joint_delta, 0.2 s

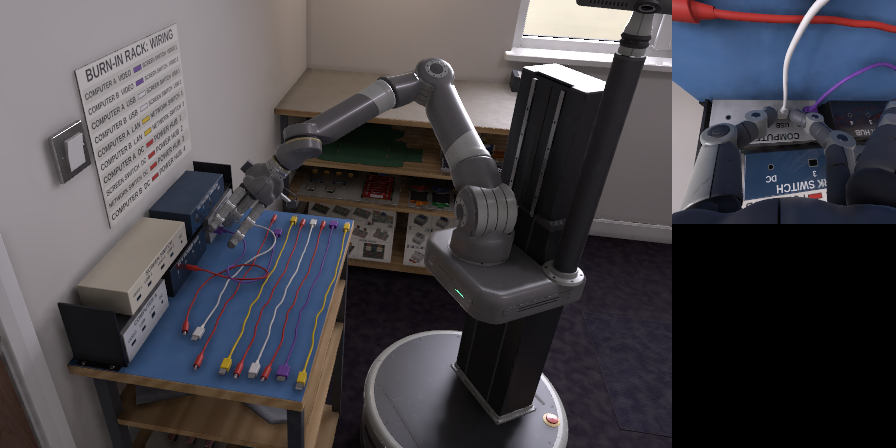R joints 102 59 89 120 -108 48 -42, 589 -330 43, 64 -21 -74, 42 90 11, 15, tips 0 -21 175, 30 126 156, 0 18 177, -30 126 155. Torso joints 534. Base. Camera 811 856 756, -34 -78 -52, -92 38 3

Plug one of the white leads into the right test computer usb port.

R537489543528522517489499t500500500i500501500m500501500r500500500
